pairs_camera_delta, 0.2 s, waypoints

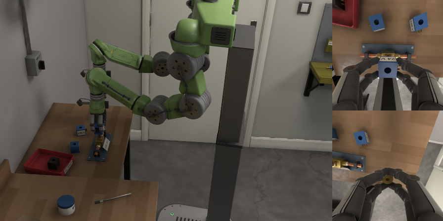R -323 -73 1997, -4 85 53, -14 -53 84, 0, tips 18 -4 145, 18 4 145, -18 6 147, -18 -5 147. L -306 73 1834, -3 85 53, 5 -53 85, 35, tips 18 26 146, 18 -25 146, -18 -25 146, -18 26 146. Base. Camera 1164, 4 -85 -53

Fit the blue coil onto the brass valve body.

R: position x=+0 y=+0 z=+0 thumb thumb_x=+0 thumb_y=+4 thumb_z=-2 index index_x=+0 index_y=-6 index_z=-3 middle middle_x=+0 middle_y=-10 middle_z=-5 ring ring_x=+0 ring_y=+11 ring_z=-5 | L: position x=-1 y=+4 z=+2 rotation rx=-0.1 ry=+0.0 rz=+0.1 grip=-15 thumb thumb_x=+0 thumb_y=-18 thumb_z=-6 index index_x=+0 index_y=+28 index_z=-12 middle middle_x=+0 middle_y=+26 middle_z=-10 ring ring_x=+0 ring_y=-28 ring_z=-11 | base forward=+0 left=+0 turn_left=+0.0
